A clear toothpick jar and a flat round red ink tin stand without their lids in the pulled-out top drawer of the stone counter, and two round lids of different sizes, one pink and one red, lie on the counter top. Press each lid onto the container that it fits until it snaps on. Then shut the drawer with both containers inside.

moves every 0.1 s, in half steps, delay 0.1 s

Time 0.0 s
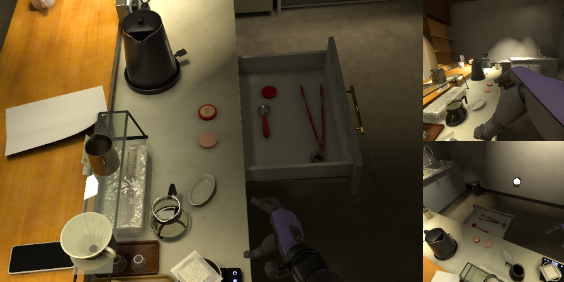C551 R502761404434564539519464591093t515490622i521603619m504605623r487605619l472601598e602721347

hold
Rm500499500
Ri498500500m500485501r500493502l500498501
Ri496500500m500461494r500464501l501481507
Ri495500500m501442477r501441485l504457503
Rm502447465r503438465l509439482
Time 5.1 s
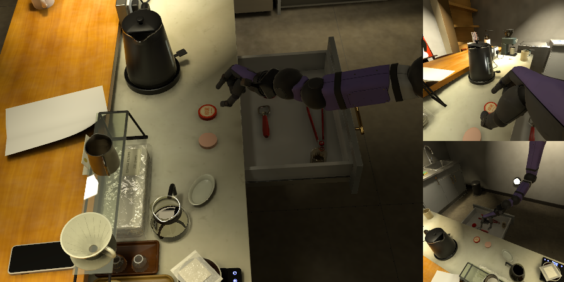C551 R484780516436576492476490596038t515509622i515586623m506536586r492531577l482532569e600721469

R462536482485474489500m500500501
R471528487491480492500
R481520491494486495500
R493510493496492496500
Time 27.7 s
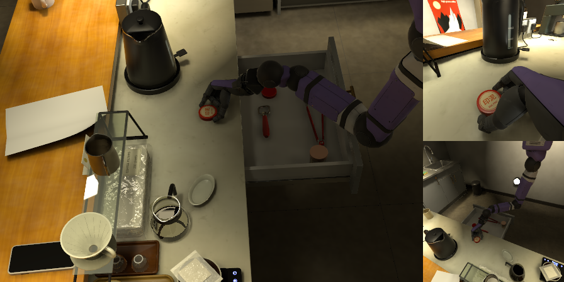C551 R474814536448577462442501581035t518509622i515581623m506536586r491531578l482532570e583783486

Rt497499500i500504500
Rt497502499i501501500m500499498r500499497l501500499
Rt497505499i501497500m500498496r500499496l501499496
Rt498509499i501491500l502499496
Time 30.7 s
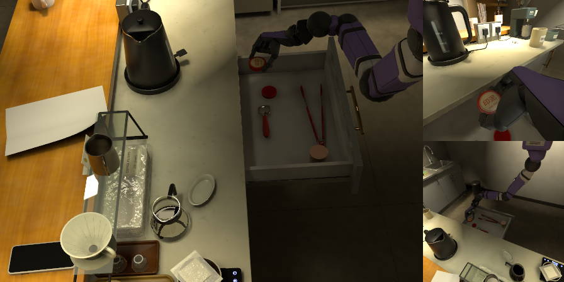C551 R515813586447576463442500582029t517512622i515578623m507533570r492529564l483531557e590772518

R546540572500500497500
R533532552
R524522536
R512514516
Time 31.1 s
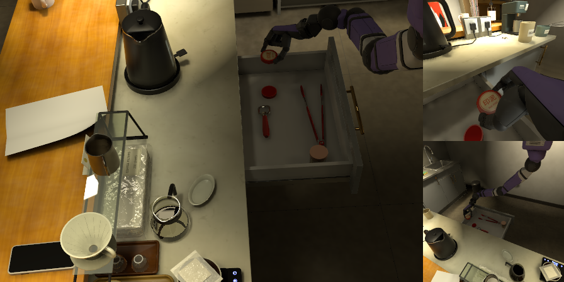C551 R524820601447576462442500581029t518512622i515578623m507533570r492529564l483531557e593762532

R504508504
hold
hold
hold
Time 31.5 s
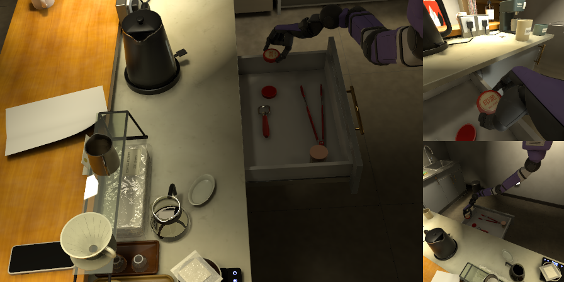C551 R526822603447576463442500582029t518512622i515578623m507533570r492529564l483531557e594759535

hold
R497506486503500497500
R492514471505500494500
R485530445507500490500t499508499
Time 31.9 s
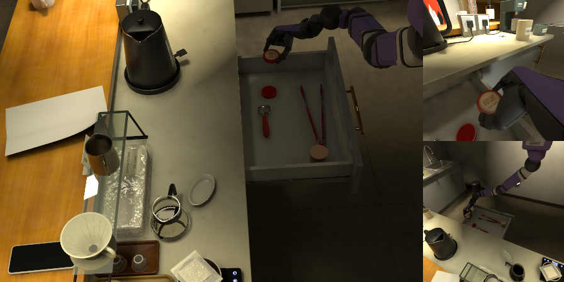C551 R525823602449578464442500582029t518512622i515578623m507533570r492529564l483531557e593760534

R480542436509500487500
R480550433509500487500
R485554440508500488500
R491550459505500491500
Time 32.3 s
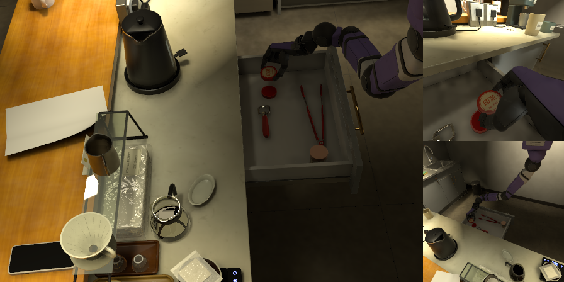C551 R522832589456584468442500582029t517512622i515578623m507533570r492529564l483531557e591772518

R493544472505500494500
R497534486
R497528489503500497500
R497520497
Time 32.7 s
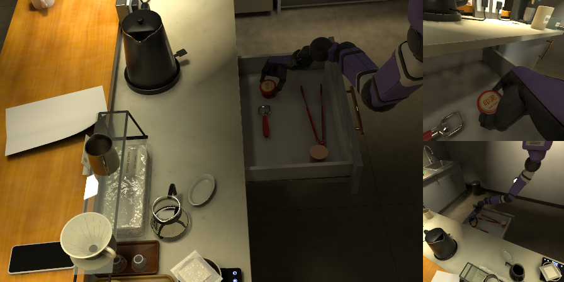C551 R521840584459586471442500582029t517512622i515578623m507533570r492529564l483531557e591777510

R500514500
R503508503
R504504504
R506502505
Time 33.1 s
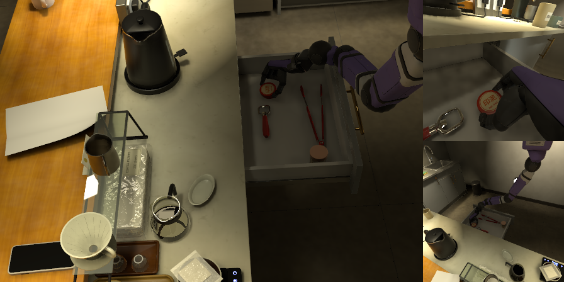C551 R521843584459587471442500582029t517512622i515578623m507533570r492529564l483531557e590777510

R510502507499500501500
R510504507495500509500
R506506505489500515500
R504508504485500519500
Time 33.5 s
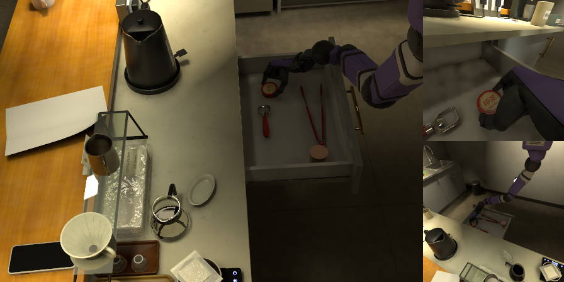C551 R523844585455583468442500582029t517512622i515578623m507533570r492529564l483531557e591775514

R504508504485500519500
R503506503491500513500
R500504500
hold
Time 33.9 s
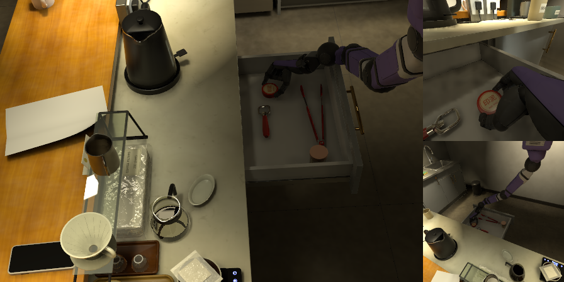C551 R523845586447577463442500582029t517512622i515578623m507533570r492529564l483531557e592770521

hold
hold
R500502500t500504499i500495500
Rt499500500i499500500r500500501
Rt500498500i500501500r500501500
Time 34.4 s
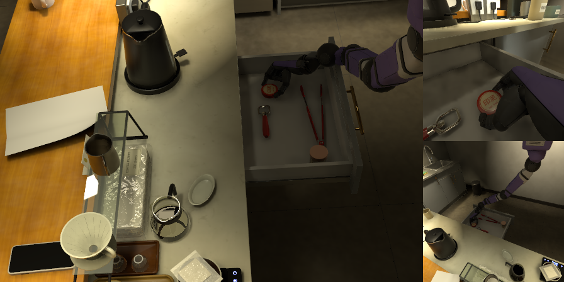C551 R523845585447577463442500582029t517512622i514579623m507533570r492529564l483531557e592770522

Rt500497500i501502500r500500499
Rt500496500i501503500r500500499
Rt499493500i500510500m500500504r500500503l500500502
Rt499492500i500511499m500502508l500499505
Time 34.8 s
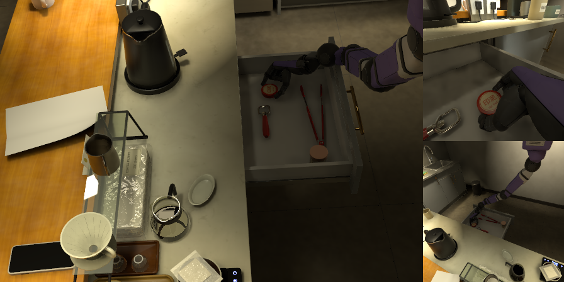C551 R523845585448577463442500582034t517508622i515582623m507533570r492529565l483531557e592770522

Rt498495500m500502509r499501510l500500509
Rm499503509l500500506
Rm499502507r499501506
R500498500t500501500m499501506r500501503l499502505
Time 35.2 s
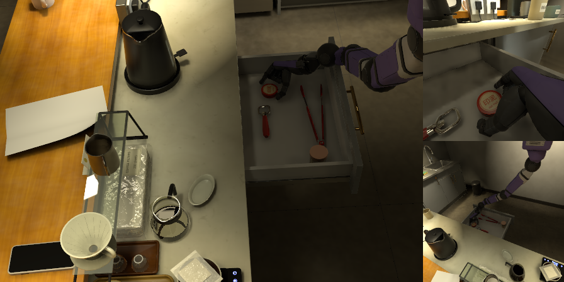C551 R523845585448577463442500582047t515502622i515592622m506535581r492530574l483530565e592770522

R500494500m500501505r500501503l499502506
R507486495m500500502
R518478489m500500502
R521480486m500500501
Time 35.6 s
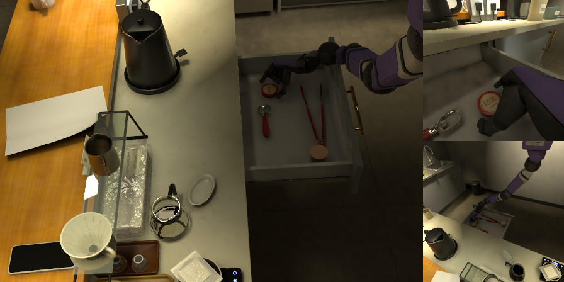C551 R524842584448577463442500582046t515503622i515592622m506536586r492531578l482532570e593772519

R512490492
R501496499
hold
hold
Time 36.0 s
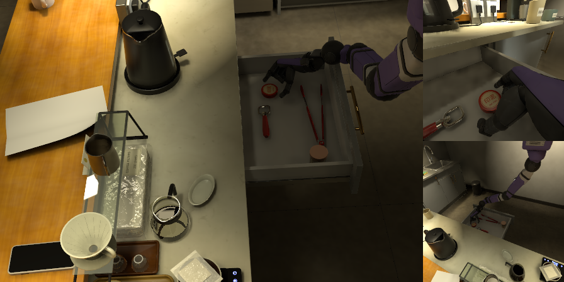C551 R526841584447577463442500582046t515503622i515592622m506536587r492531578l482532570e594773517

Ri507491502
Ri507485502
Ri506487502
Ri502488501
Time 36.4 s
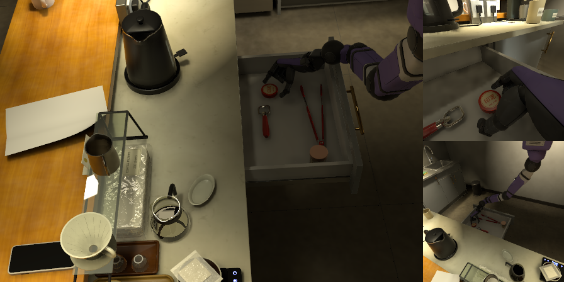C551 R526841584447577463442500582041t515503622i521582624m506536587r492531578l482532570e594773517

Ri500490500
Ri500488499
Ri499487499
Ri499488498
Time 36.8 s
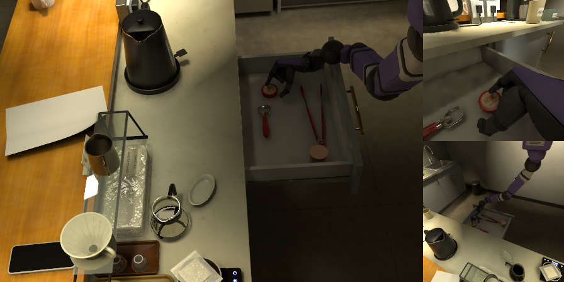C551 R526841584447577463442500582034t515503622i522568623m506536587r492531578l482532570e594773517

hold
hold
Ri500499500
hold
R500502500
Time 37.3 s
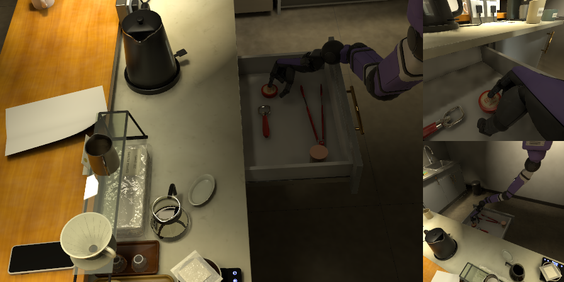C551 R526841584447577463442500582029t515503622i521559622m506536587r492531578l482532570e594773517

R500508500
R499514501
R499516501
R500514503
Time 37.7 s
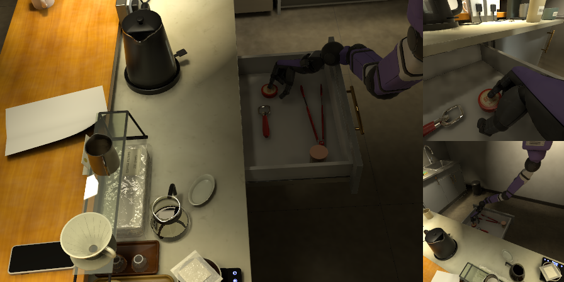C551 R526843584447577463442500582029t515503622i521559622m506536587r492531578l482532570e594773517

R501512501
R503516500i500502501
R506518497i499505501
R506518497i499506501
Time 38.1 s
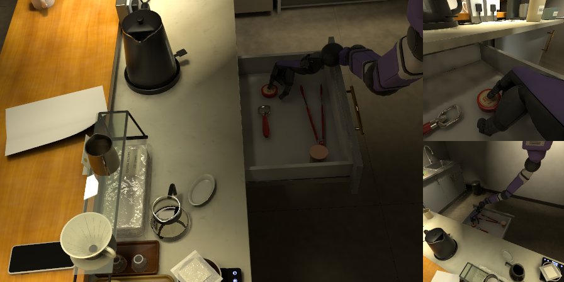C551 R525844585447576463442499581028t515503622i522556622m506536587r492531578l482532570e594772519

Ri497508501
Ri497510502
Ri496512502
R507520495i496513502
Ri496513502
hold
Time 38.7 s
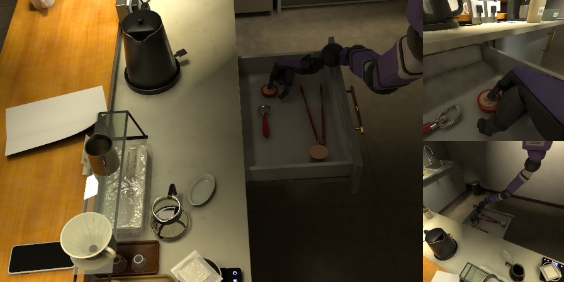C551 R525844585446576463442498581028t515503622i520556621m506536587r492531578l482532570e594771520

Ri497514502
R508526497i498514502
R510532498i499513502
Ri500513502
R511528494
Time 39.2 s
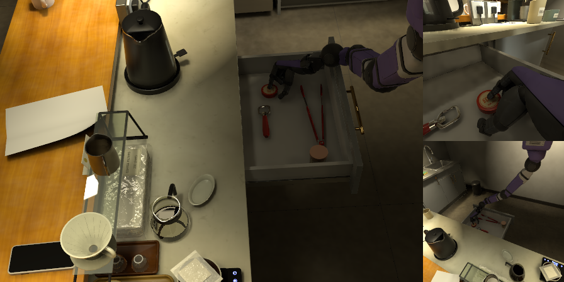C551 R525844585446576463441497581027t515503622i521554621m506536587r492531578l482532570e594770521

R505512486i499509502
R499496480i497499500
R496486483i497492498
R497482492i498492498
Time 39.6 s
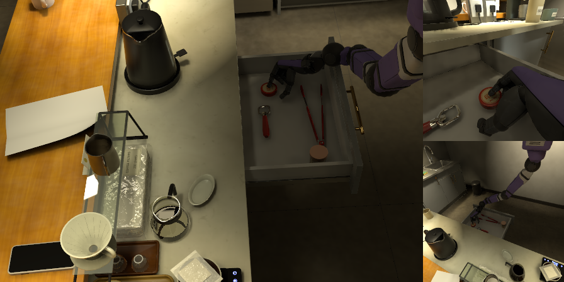C551 R526843584447576463442499582031t515503622i520562622m506536587r492531578l482532570e594772519

R500484500i500494499
Ri501499500
Ri502502501
Ri502504501
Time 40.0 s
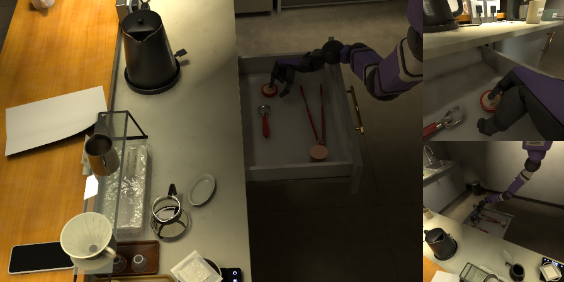C551 R526841583447577463442500582027t515503622i520555621m506536587r492531578l482532570e594773517

R501498501t500506500i498505501
R511486502500506500500t500514499i495504500
R529470504501512499500t499514499
R550452508501520499500t499514499
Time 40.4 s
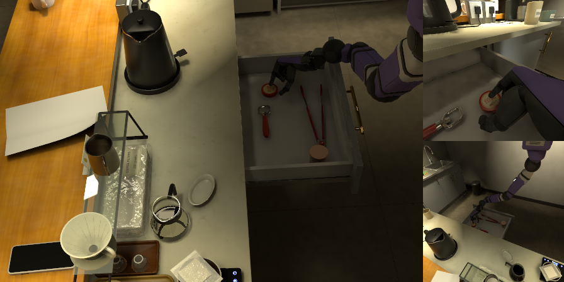C551 R528838584446577465446500584019t515514622i517561622m506536587r492531578l482532570e595775513

R568436511500528500500t500512500
R581428515499534501500t500512500
R590430514500536503500t500512500
R594434519500534503500t501504499i501496499
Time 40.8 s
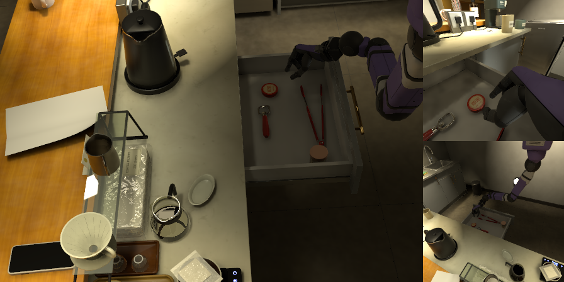C551 R544824588440577478465500594005t515528622i516561622m506536587r492531578l482532570e600781501

R599440520499534504500t502515494i503482494m500499497r500499497l501500498
R603448521499532504500t500502500i500499500m500501500r500501500l501500501
R608460518499530504500t501513496i502490497m500499498r500500498l501500499
R611474518499526507500t499497503i498511503m500501502r500501501l500500502
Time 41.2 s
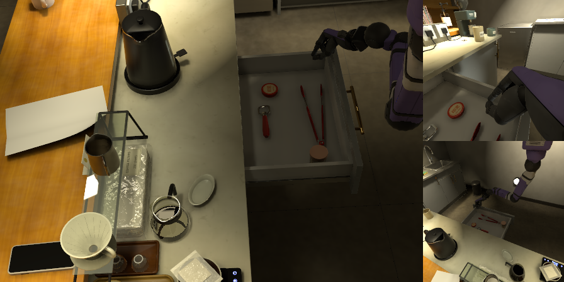C551 R561814592435575491486500599000t516536620i517552620m506536585r492531577l482532570e604782497

R614492518499524507500
R607524514500518506500
R594554507500512506500
R564586499
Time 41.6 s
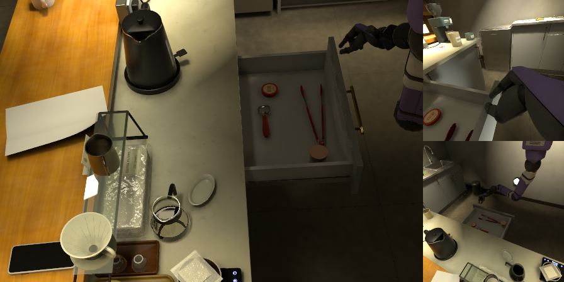C551 R586817596430572501501500600000t515534622i516561622m506537587r492532578l482532571e611782496

R538604491499500501500
R509610487500496500500
R497602486500496500500
R491582486
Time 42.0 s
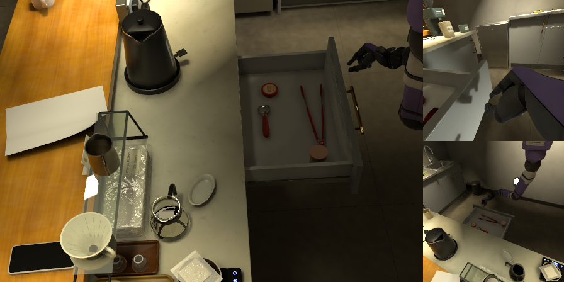C551 R590838593429570500500500600000t515534622i516561622m506537587r492532578l482532571e613781497

R488562489499498499500
R483534495
R476512500501500499500
R470500500
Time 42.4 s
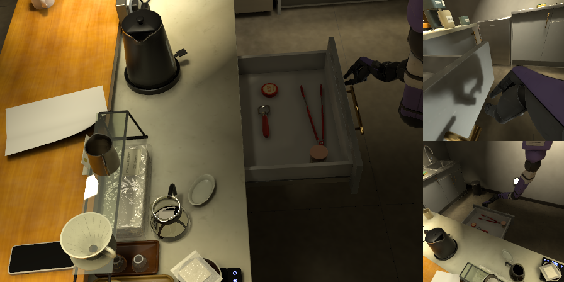C551 R587846592429571499499500600000t515534622i516561622m506537587r492532578l482532571e612781497

R470500497500500500500
R472498501
R470500500
R466500499500498500500
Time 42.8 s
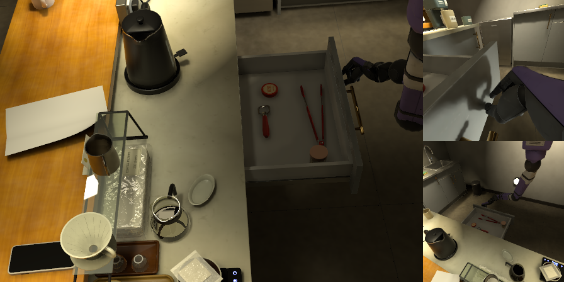C551 R582846592429571499499500600000t513534622i516561622m506537587r492532578l482532571e610782496

R455502499
R445500498500496500500t502500500
R436500499t503500500
R425500499500496500500
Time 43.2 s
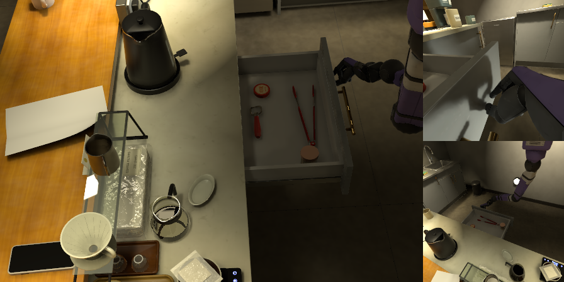C551 R574846592430571498497500600000t514534622i516561622m506537587r492532578l482532571e607782495

R409500498500496503500
R397500500500494503500
R390500499501494501500
R390500499500494500500t502500501
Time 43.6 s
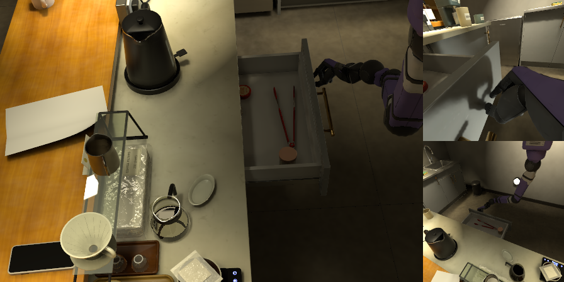C551 R557846592430571496494500600000t515534622i516561622m506537587r492532578l482532571e602783494

R390500499500494500500
R391500501499494501500
R390498499500494503500
R390498499501494501500
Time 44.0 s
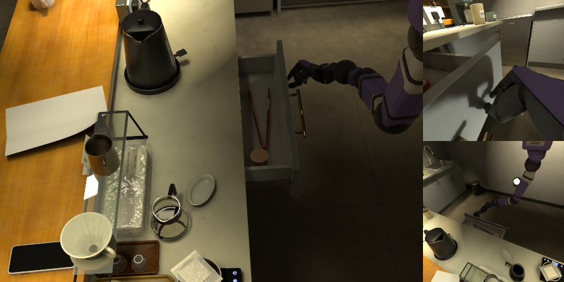C551 R536846592430571493491500600000t516534623i516561622m506537587r492532578l482532571e597783495

R390498499501494501500t500500499
R390498499500494500500t499500499
R392498499500494500500
R395498499500494500500t499500500
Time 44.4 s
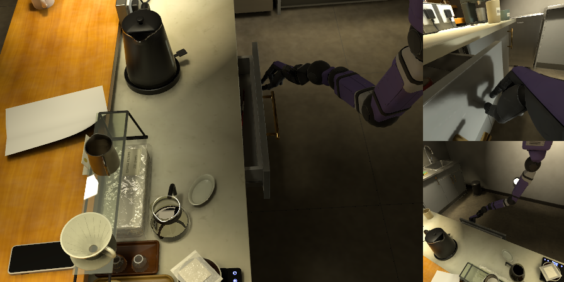C551 R515846591430571491487500599000t516534622i516562622m506537587r492532578l482532571e589781500

R404498499501494501500
R418498498
R431498499500496500500
R443500500
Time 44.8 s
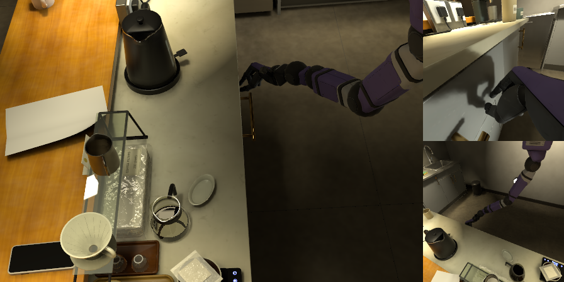C551 R498846591430571489484500599000t515534622i516562622m506537587r492532578l482532571e581777506

R453500501499496501500i500499500
R462498497
R469498499
R473498500
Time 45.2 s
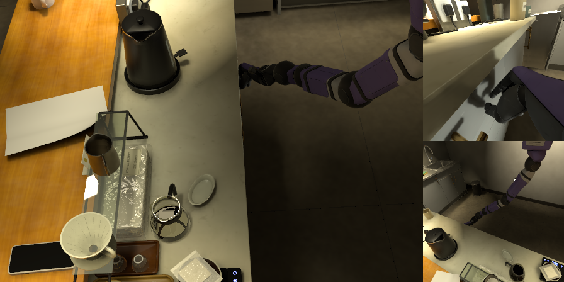C551 R489846591430571487482500598000t515534622i516561622m506537587r492532578l482532571e574772512

R477500501500498500500
hold
hold
hold
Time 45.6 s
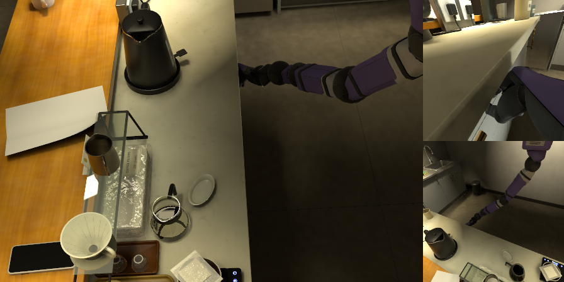C551 R486846591431571487481500598000t515534622i516561622m506537587r492532578l482532571e572771514

hold
R514498502t500496500i500504501
R531498501t500487500i499512501
R555496499t500480500i499520501
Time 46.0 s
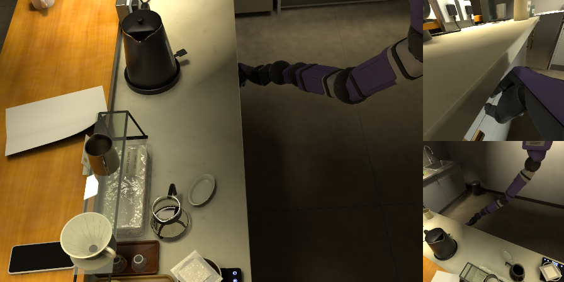C551 R488846591431571487481500598003t515532622i516563622m506537587r492532578l482532571e572771513

R572490498t500474500i500525499
R585480499t500474500i500526497
R588470499t499479500i500519497
R579462499
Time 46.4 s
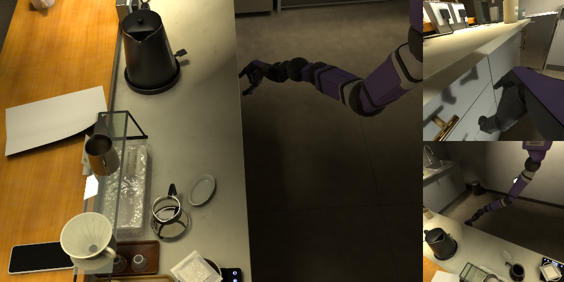C551 R503843591431571487482500598046t515504623i515592622m506537587r492532578l482532571e582777507

R568462500i500504499
R548468501
R530476500500500500500
R513488501
